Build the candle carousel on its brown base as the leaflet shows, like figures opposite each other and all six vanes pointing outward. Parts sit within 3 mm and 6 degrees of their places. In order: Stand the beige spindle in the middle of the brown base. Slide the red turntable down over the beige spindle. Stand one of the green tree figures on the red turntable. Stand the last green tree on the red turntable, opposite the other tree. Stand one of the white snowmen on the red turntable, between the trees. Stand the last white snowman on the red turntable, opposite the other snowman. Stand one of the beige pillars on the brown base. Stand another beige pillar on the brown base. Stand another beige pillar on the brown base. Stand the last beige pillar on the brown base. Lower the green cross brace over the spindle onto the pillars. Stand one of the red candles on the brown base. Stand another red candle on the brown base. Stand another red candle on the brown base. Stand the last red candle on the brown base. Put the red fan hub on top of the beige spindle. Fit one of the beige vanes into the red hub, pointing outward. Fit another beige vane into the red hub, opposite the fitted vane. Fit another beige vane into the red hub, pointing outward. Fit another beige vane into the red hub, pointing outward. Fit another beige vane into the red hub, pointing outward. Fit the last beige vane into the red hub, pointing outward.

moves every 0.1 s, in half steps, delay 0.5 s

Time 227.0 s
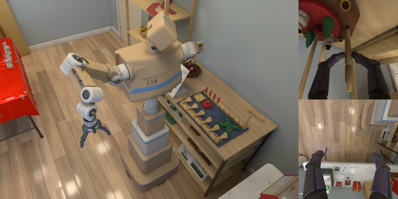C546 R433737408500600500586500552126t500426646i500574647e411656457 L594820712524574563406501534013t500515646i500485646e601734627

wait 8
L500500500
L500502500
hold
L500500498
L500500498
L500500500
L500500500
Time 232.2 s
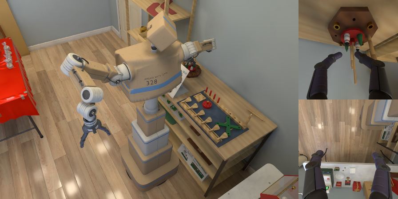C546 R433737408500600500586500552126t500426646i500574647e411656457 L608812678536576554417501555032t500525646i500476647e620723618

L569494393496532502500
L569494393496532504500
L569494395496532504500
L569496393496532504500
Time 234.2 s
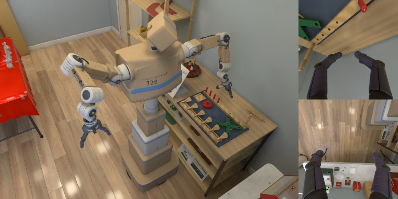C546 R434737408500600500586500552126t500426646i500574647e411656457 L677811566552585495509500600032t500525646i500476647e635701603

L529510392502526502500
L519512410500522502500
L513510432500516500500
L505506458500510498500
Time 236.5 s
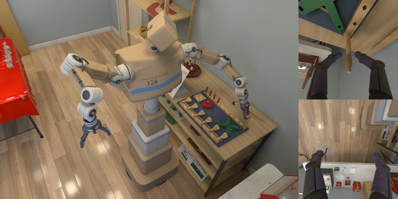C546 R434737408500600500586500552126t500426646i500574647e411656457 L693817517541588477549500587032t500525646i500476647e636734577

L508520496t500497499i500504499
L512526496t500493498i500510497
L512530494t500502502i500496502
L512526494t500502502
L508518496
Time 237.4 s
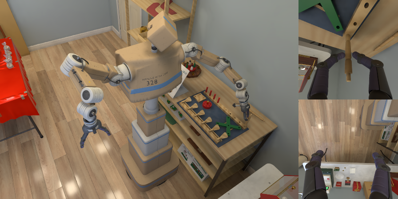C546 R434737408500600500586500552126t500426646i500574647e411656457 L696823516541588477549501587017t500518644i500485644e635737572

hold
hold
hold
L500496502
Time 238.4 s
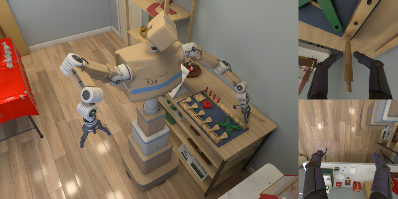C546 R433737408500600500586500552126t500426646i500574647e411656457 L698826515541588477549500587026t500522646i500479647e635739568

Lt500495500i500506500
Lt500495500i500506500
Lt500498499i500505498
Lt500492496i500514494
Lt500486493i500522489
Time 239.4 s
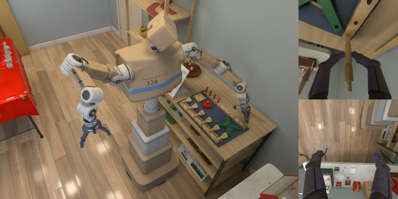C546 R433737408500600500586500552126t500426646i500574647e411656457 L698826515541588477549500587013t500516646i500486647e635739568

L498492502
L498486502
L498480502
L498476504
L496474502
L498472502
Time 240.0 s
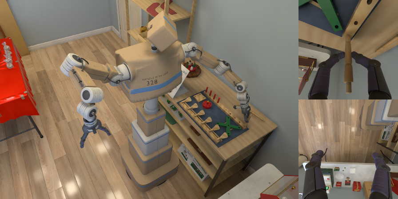C546 R434737408500600500586500552126t500426646i500574647e411656457 L698826515541588477549500587012t500515645i500486646e635739568

L498472504
L492472512500498500500
L482470526500492500500
L469470550500484500500
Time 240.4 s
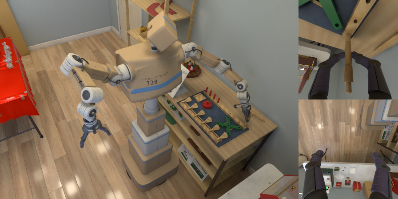C546 R434737408500600500586500552126t500426646i500574647e411656457 L698823515541588477549500587012t500515645i500486646e635737570

L455472573500478500500
L443472593500474500500
L437472607500470500500
L433472611500468500500
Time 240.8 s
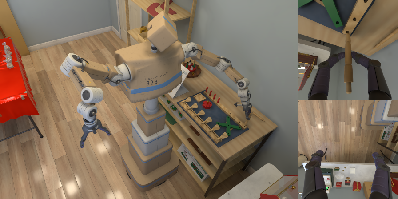C546 R434738408500600500586500552126t500426646i500574647e411656457 L697818516541588477548500588012t500515645i500486646e636735573

L433472611500466502500
L432472613500466502500
L432474613500466502500
L432478613500466500500
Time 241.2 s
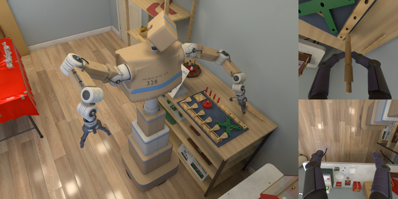C546 R434737408500600500586500552126t500426646i500574647e411656457 L689812529545588483535500594012t500515645i500486646e636728588

L434482613500466500500e490422510
L432486617500464502500e488434508
L434492615500464502500
L432496617500464500500
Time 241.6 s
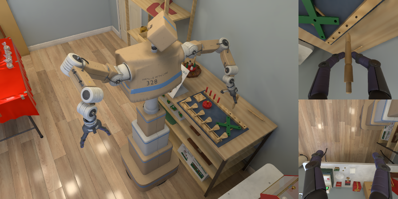C546 R434737408500600500586500552126t500426646i500574647e411656457 L676807552548588494513500599012t500515645i500486646e636710600

L432498615500466500500
L432498615500466500500
L432500617502466500500
L434500615502466500500
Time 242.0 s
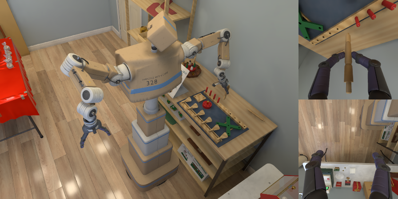C546 R433738408500600500586500552126t500426646i500574647e411656457 L662803575548588505489501599012t500515645i500486646e634693603

L434500613500466500500
L434504615500466500500
L434508615500466500500
L434516613500466498500
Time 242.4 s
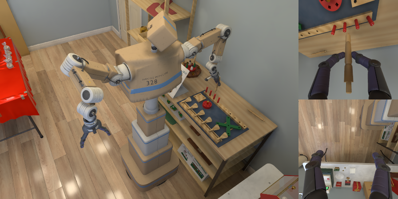C546 R433737408500600500586500552126t500426646i500574647e411656457 L649803598545588516465501594012t500515645i500486646e632686603

L433522611500466498500
L433526609500468500500
L433528611502468500500
L433528611502466500500
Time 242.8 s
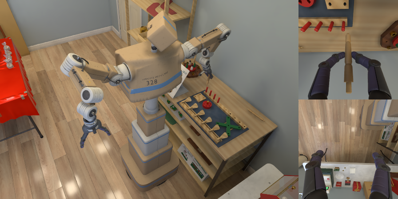C546 R433737408500600500586500552126t500426646i500574647e411656457 L635804622540588527443500582012t500515645i500486646e632689605

L435528611502466498500
L435526607502468500500
L441524599502470500500
L451522583500474500500
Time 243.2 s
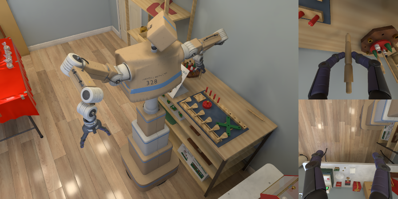C546 R434737408500600500586500552126t500426646i500574647e411656457 L622808644533588536426500567012t500515645i500486646e632701608

L461516565502480500500
L475510540502486500500
L488504518
L496502508
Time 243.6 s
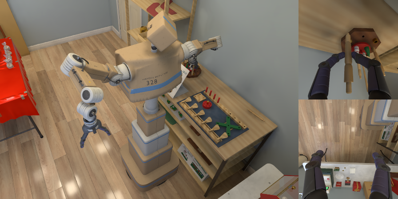C546 R433737408500600500586500552126t500426646i500574647e411656457 L609815667524587543412500548012t500515645i500486646e627717613

L498500504502498500500
hold
hold
hold
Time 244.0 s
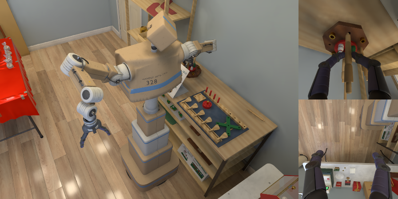C546 R433737408500600500586500552126t500426646i500574647e411656457 L600819681517587545406500535012t500515645i500486646e621725616

hold
hold
hold
hold
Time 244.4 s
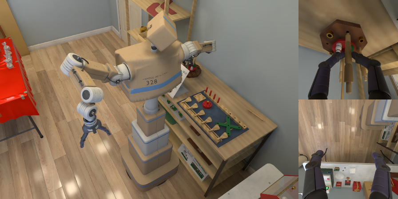C546 R433737408500600500586500552126t500426646i500574647e411656457 L600819682517587547406500533012t500515645i500486646e621726617

hold
hold
hold
L500500500
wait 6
L498500498
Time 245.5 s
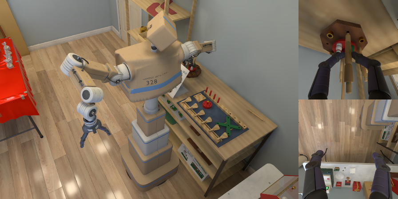C546 R433737408500600500586500552126t500426646i500574647e411656457 L600819682517587547406500533012t500515645i500486646e621726617

L498504498
hold
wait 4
L500500502
hold
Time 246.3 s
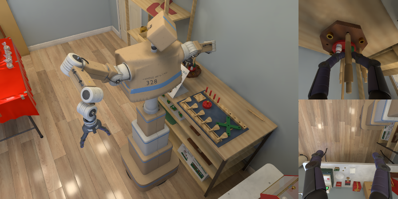C546 R433737408500600500586500552126t500426646i500574647e411656457 L600820682517587547406500533012t500515645i500486646e621726617

L500500500
L500500500
L500502500
hold
L498500500
L498500500
L500502500
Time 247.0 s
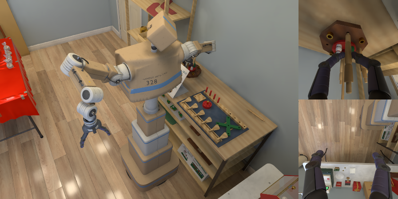C546 R433737408500600500586500552126t500426646i500574647e411656457 L600820682517587547406500533012t500515645i500486646e620726617

L500502500
hold
L498500500
L498502500
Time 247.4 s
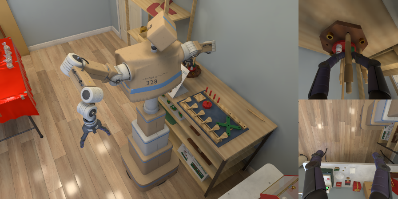C546 R433737408500600500586500552126t500426646i500574647e411656457 L600821682517587547406500533012t500515645i500486646e620726617

L498506500
L498508500
L500510500
L500510500
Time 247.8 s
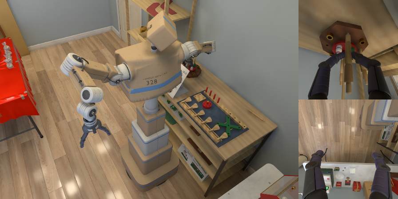C546 R433737408500600500586500552126t500426646i500574647e411656457 L600822682517587547406500533012t500515645i500486646e620727617

L500508500
L498506500
hold
hold
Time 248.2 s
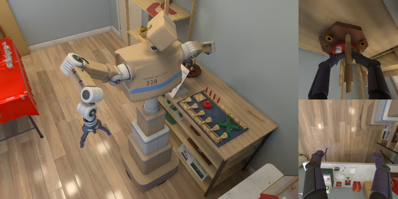C546 R433737408500600500586500552126t500426646i500574647e411656457 L600823682516587547406500533012t500515645i500486646e620728617

L500498500
hold
hold
hold
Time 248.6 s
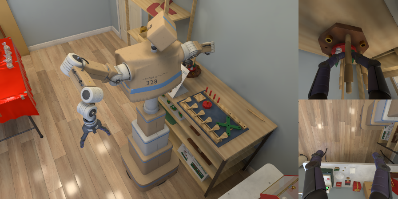C546 R433737408500600500586500552126t500426646i500574647e411656457 L600825682517587547406500533012t500515645i500486646e619729617

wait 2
Lt500490496i500514494
Lt500498499i500503499
Lt500502500i500498500
Lt500504500i500497500
Lt500508500i500492500
Lt500509500i500491500
Lt500505500i500493500
Li500497500
L498496500
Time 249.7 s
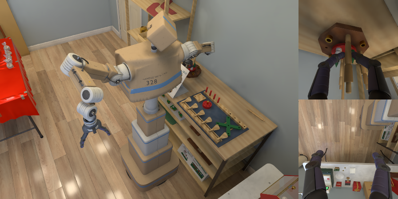C546 R433737408500600500586500552126t500426646i500574647e411656457 L600825682517587547406500533014t500516645i500485646e619729617

L498492496
L498484492
L496474488
L496462484
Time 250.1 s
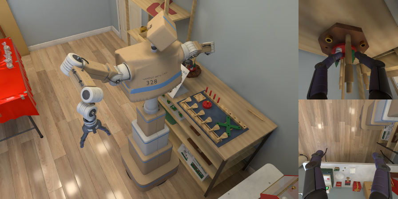C546 R433737408500600500586500552126t500426646i500574647e411656457 L600825682517587547406500533031t500525646i500477646e619729617

L494448482498502500500
L502436478498506500500
L514428472500514500500
L531430460500522498500
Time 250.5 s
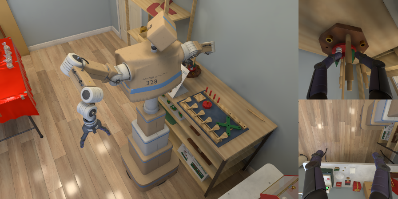C546 R433737408500600500586500552126t500426646i500574647e411656457 L600824681516587547406500533032t500524645i500476646e620728616

L551440445500534498500
L567450435500546498500
L579460425502554498500
L585462419502556498500
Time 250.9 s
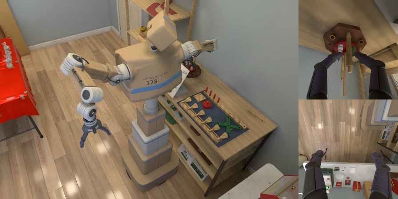C546 R433737408500600500586500552126t500426646i500574647e411656457 L599814677517587546406500535032t500524645i500476646e623721616

L585460419500556498500
L583454421498556498500
L583452421500558498500
L583450421500558498500
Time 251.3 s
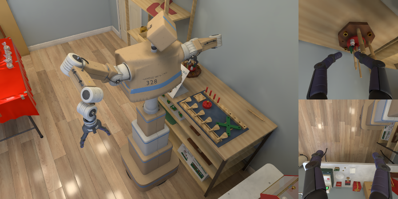C546 R433737408500600500586500552126t500426646i500574647e411656457 L609802666527587542416500554032t500524645i500476646e628711613

L585450419500558496500
L585452421498556496500
L585454419498556498500
L585456421498556498500
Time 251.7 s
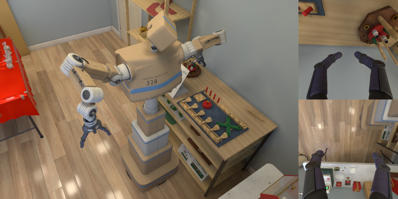C546 R434737408500600500586500552126t500426646i500574647e411656457 L626794649542586530443500582032t500524645i500476646e632700608

L585456421500558498500
L587458421500558498500
L587460419498558498500
L589464419498558498500
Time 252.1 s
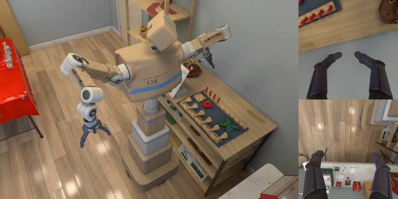C546 R434737408500600500586500552126t500426646i500574647e411656457 L644784633552585512479500598032t500524645i500476646e634687600

L587466421498556498500
L587468421498556496500
L585472423498556496500
L577478427498552498500e510522504
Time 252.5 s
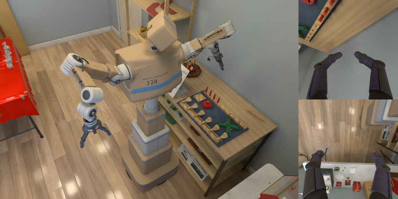C546 R434737408500600500586500552126t500426646i500574647e411656457 L662776615553584491518499598032t500524645i500476646e634675591

L563484441498540498500e512530508
L547488455498530498500
L528492474498518498500
L514494486498510498500
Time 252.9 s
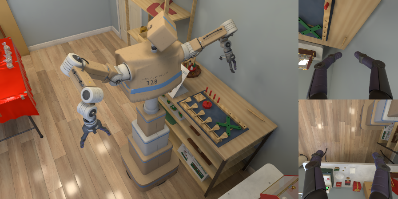C546 R434737408500600500586500552126t500426646i500574647e411656457 L680769598546584469556500583032t500524645i500476646e634672586

hold
hold
hold
hold
